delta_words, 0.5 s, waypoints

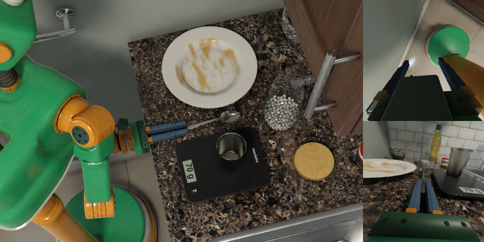R -65 1224 559, 97 4 22, 22 -3 -97, 12. L -542 1574 647, 5 100 7, 71 2 -70, 80. Camera 2149, -5 90 43, 100 6 0

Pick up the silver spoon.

R right 44 up 133 away 19 tipnear 1 cw 19 tipright 9 close 12 L right 0
